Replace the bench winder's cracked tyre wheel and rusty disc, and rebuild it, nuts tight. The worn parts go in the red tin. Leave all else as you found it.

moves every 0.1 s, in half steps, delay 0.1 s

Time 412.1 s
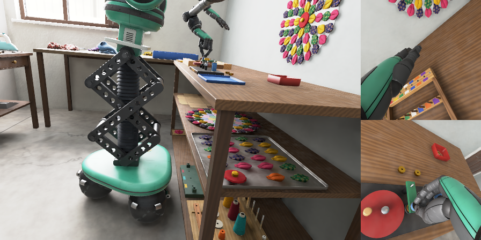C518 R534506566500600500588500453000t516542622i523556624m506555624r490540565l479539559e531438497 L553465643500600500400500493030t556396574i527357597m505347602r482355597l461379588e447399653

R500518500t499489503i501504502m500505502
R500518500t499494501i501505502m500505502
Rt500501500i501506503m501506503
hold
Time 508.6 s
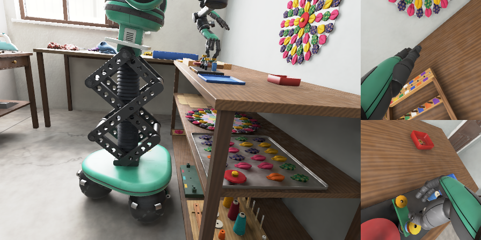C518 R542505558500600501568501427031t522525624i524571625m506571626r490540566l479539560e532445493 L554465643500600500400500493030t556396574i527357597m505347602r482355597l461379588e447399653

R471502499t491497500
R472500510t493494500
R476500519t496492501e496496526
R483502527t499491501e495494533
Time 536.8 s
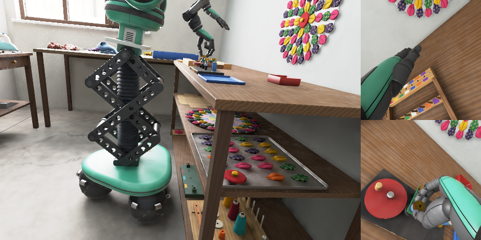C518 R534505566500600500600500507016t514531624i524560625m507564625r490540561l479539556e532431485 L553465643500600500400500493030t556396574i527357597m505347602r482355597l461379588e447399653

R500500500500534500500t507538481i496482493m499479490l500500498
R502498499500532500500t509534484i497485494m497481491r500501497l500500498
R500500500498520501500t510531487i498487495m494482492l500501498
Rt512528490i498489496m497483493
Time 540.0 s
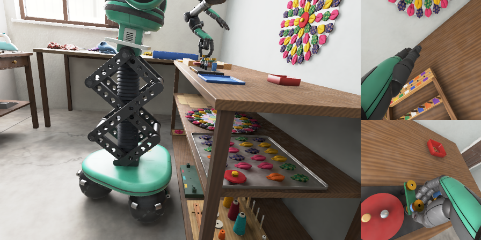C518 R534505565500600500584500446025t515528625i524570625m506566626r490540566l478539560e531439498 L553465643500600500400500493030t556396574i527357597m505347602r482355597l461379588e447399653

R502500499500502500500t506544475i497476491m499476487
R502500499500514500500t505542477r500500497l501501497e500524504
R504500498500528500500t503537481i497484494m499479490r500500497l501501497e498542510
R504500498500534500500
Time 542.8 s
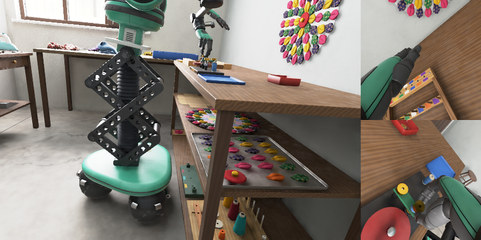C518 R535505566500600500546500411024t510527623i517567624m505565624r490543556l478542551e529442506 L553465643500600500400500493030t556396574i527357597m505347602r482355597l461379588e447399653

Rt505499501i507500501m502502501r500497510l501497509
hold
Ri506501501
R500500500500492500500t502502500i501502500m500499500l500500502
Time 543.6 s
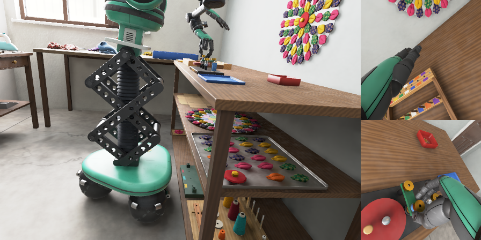C518 R534506566499600500579501439027t515527624i523570625m506567625r490540565l479539559e530443501 L553465643500600500400500493030t556396574i527357597m505347602r482355597l461379588e447399653

R499498498500392500500
R498498501500394500500m500501500
R498498501502394499500
R499498498502400499500t500503500i500497500m500497500e492482405
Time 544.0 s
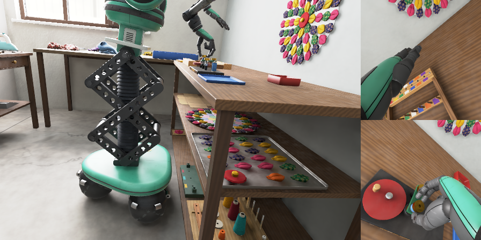C518 R534505566500600500599500515030t515524624i523570625m506569625r490540565l479539559e532436484 L553465643500600500400500493030t556396574i527357597m505347602r482355597l461379588e447399653

R499498498501438497500t500508500i500491500m500495500
R500500500500478500500t500510500i500495500m500495500
Rt500504500i500494500m500495500
Rt501509497i499494498m500495498
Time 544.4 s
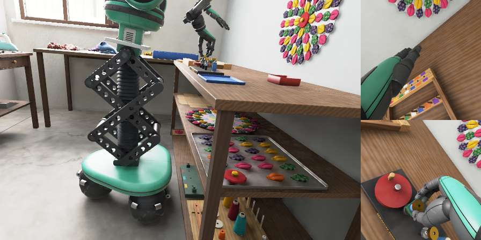C518 R534505565500600500586500552022t515529625i524565626m506566626r490540565l479539559e531434472 L553465643500600500400500493030t556396574i527357597m505347602r482355597l461379588e447399653

Rt504531487i498484494m499485493r500500498l500501498
Rt507548472i496476489m499477487r500500497l501500497
Rt507545475i496478490m499479489l501501497
R502498499500504500500t508545474i496477490m500478489r500500497l501501497
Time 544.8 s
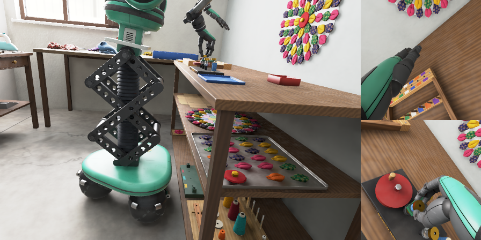C518 R533505566500600500586500552017t513531624i523563625m503564624r490540563l479539557e531434471 L553465643500600500400500493030t556396574i527357597m505347602r482355597l461379588e447399653

R504498498500516500500t510548469i498473487m502476486r500500497
R504500498500528500500m502476487l500500498
R504500500500534500500i500471487r500500497l500500498
R502500504500536500500t511547470i499473487m501478488l500500498
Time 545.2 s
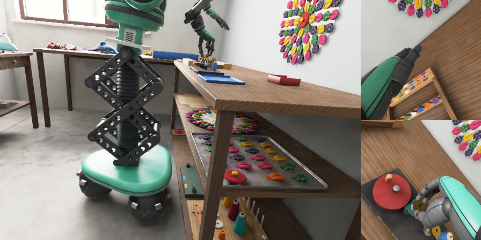C518 R534505565500600500592500540017t512531624i522564625m506563624r490540560l479540554e531435474 L553465643500600500400500493030t556396574i527357597m505347602r482355597l461379588e447399653

R498498505500536500500t510546472i497475489m498479489r500501497l500501498e503502538
R500500504500532500500t511544475i496478490l500501498
R501500502500520500500t514541477i497479491m499479490
Rt515540478i496481492m497480490r499501499l500501499
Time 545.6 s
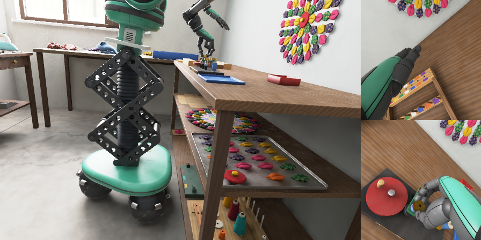C518 R534505566500600500599500517017t508531623i523562625m508564624r491541557l478541552e532436480 L553465643500600500400500493030t556396574i527357597m505347602r482355597l461379588e447399653

Rt516539479i498481492
R501498502r499501499
R501498502500504500500t517541479r500502499
R501498502500518500500
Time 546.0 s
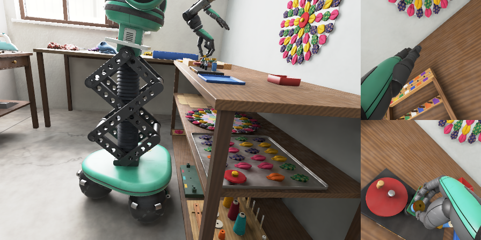C518 R534505566500600500599500516016t508531623i525561625m503564624r490542556l478542551e532436481 L553465643500600500400500493030t556396574i527357597m505347602r482355597l461379588e447399653

R502498504500528500500
R502498506500520500500t517540478i495480491m503483492
Rt517539479m503484492
Rt518538480
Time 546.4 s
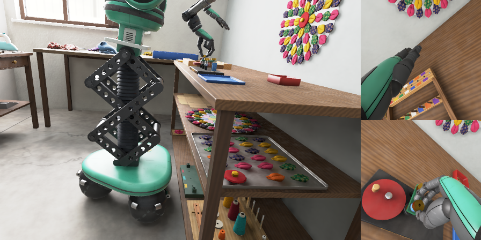C518 R534505565500600500600500502015t508532623i526561625m504562624r490543556l478542551e532437485 L553465643500600500400500493030t556396574i527357597m505347602r482355597l461379588e447399653

Rm500484492
R501498508500504500500t518537481m500485493
R501498508500518500500
R501498506502528499500
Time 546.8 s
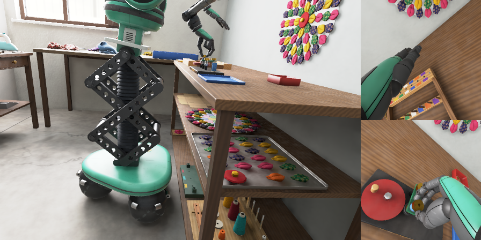C518 R534505565500600499600500499015t509532623i526561625m505562624r490543556l478542551e532437485 L553465643500600500400500493030t556396574i527357597m505347602r482355597l461379588e447399653

R502498506502520499500t519537481
R502500506
Rm500482491
R502498504501502502500t509539479i494480491
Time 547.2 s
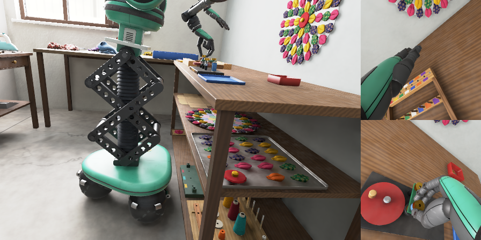C518 R534505566501600500599499489016t519531624i526560624m505563624r490543556l478542551e532439488 L553465643500600500400500493030t556396574i527357597m505347602r482355597l461379588e447399653

Rt509540478i494479491m501481491
Rt509541476i494478490m501481490
R501498502502504499500t509546471i495476488m501478488
R501500502500518500500t509548469i496474487m501476487e499498513
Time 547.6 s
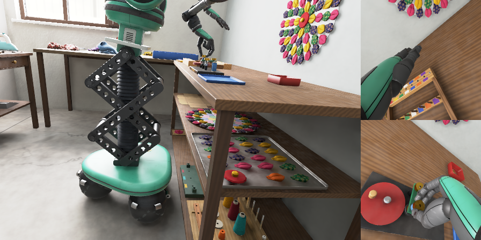C518 R534505566500600500599500488016t518531623i521562625m503563624r490543556l478542551e532439488 L553465643500600500400500493030t556396574i527357597m505347602r482355597l461379588e447399653

R498500496498528501500t500539475m502475486
R487498499500520500500t494515491i499478490m501479489
Rt493514491i499478490
Rt493516490i499477490m499480489
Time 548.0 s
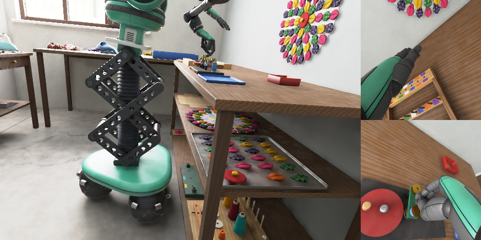C518 R536506565501600500596499473000t530561611i521556622m505556622r490543556l478542551e532440491 L554465643499600500400499493030t556396574i527357597m505347602r482355597l461379588e447399653

Rt492515490i497477490m500480489
R485498505t494513493i498478491m500481490
R485492506t492504498i499485494m500488493r500499502l500499501
R485484506t488485508i500498499m500500499r500499504l501497503
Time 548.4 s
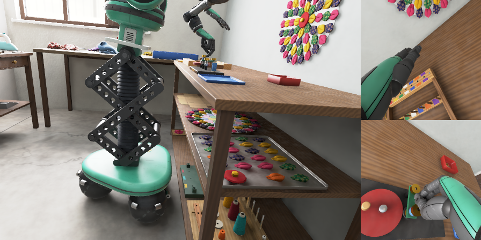C518 R536505565501600500596499473000t530561613i521556624m506555624r490543556l478542551e532439491 L554465643499600500400499493030t556396574i527357597m505347602r482355597l461379588e447399653

R485476506t487470511i501507501m500508501r500496507l501498507
R485470506t487473511i502504502m500504501r500498508
R493480503t490470509i501511502m500508501
R500490500t495484502i502509501m500508501l500500502
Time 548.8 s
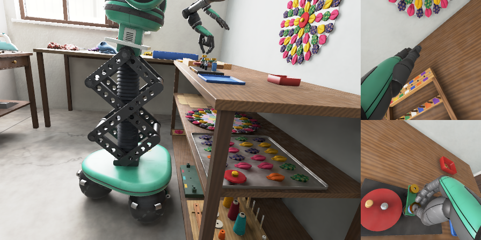C518 R534501566501600500597499474011t519536623i522562626m506562625r490540564l479539558e532438491 L553465643500600500400500493030t556396574i527357597m505347602r482355597l461379588e447399653

Rm500507500
Rt497496500r500500501l500500501
hold
R498498501i500500499
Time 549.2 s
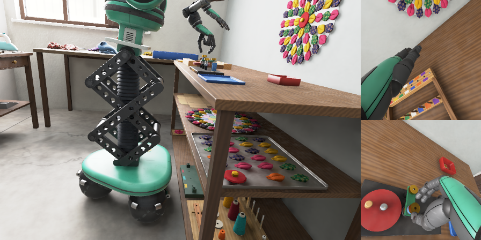C518 R534500566500600500597500474030t516524624i523570626m506569625r490540566l479539559e532438491 L553465643500600500400500493030t556396574i527357597m505347602r482355597l461379588e447399653

hold
hold
R499506498501506502500
R498512496500512500500
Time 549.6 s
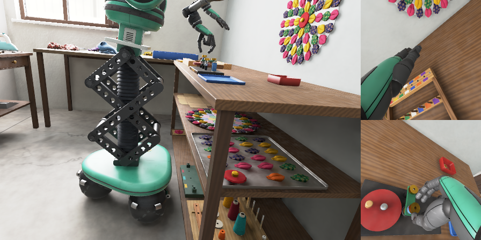C518 R534500566500600500596500473031t515524624i523569625m506569625r490540566l478539559e532438491 L553465643500600500400500493030t556396574i527357597m505347602r482355597l461379588e447399653

R498522496500516500500
R499530498500514500500
R500522500500508500500
hold
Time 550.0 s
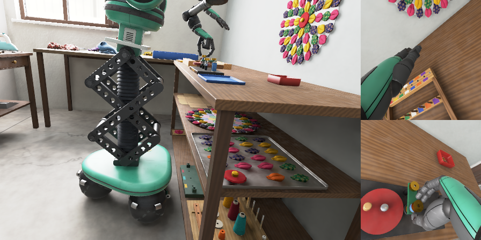C518 R534505565500600500593500464031t515524624i523569625m506569625r490540566l478539559e532441493 L553465643500600500400500493030t556396574i527357597m505347602r482355597l461379588e447399653

hold
Rt500502500i500498500m500497500
Rt500504500i500496500m500495500
Rm500495500
Rt500503500i500496500m500495500
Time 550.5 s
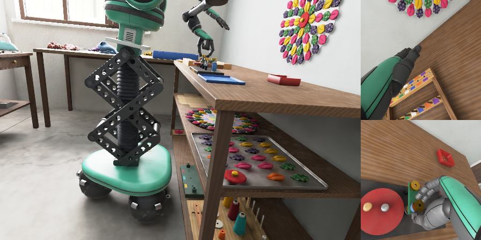C518 R534505566500600500593500463025t515526624i523567625m506566625r490540566l478539559e532442494 L553465643500600500400500493030t556396574i527357597m505347602r482355597l461379588e447399653

Rt500503500i500496500m500500499
Rt500499500i501500500m500499499
Rt502520494i499491497m499489496r500500498l500500499
Rt504536485i497483494m499481492r500500497l501500497
R498500501500504500500t504538483i497481493m499481491e500492504
R500498500500516500500t505537483i497481493m499480491r500500497e497486514
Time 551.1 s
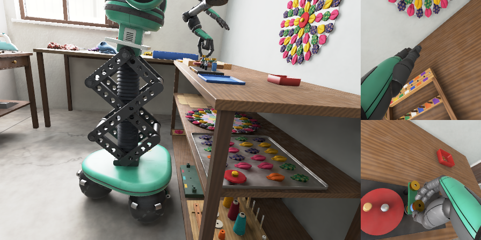C518 R534505565500600500593500463019t515529624i524564625m506564625r490540565l479539558e532442494 L553465643500600500400500493030t556396574i527357597m505347602r482355597l461379588e447399653

R501498502500526500500t506541479i497478491m499478489r500500497l501500498
R501500502500532500500t508543476i497477490m499477488l500500498
R500500500500534500500r500500497l500500498e496526521
R503500501501534502500t511539480i496482492m498478489l500500498
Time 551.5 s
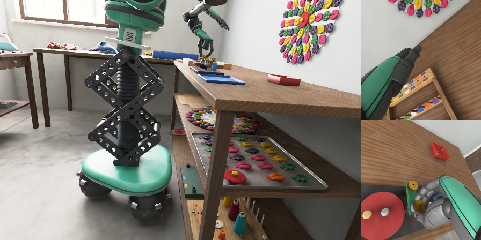C518 R534505566501600500586500448017t511530623i524562625m507564625r490540561l479539555e531441497 L553465643500600500400500493030t556396574i527357597m505347602r482355597l461379588e447399653

R503498501501532502500t511534485i495486495m498482492r500501497l500501498
R503498501500522500500t513529488i495489496m499484493l500501498
Rt514526490i497490496m502486494r500501498l500501498
Rt509522492i498492497m501487494
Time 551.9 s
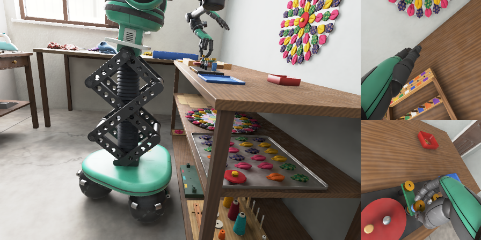C518 R535505566500600500573500431017t512531624i524561624m505565625r490541558l479540553e530445501 L553465643500600500400500493030t556396574i527357597m505347602r482355597l461379588e447399653

Rt506521493i499493498m501486494r499501499l500501499
Rt505524491i498491497m500484493
Rt505526490i498490497m500483493r499501499
R500500500500508500500t506539480i497483493m499477489r500502499
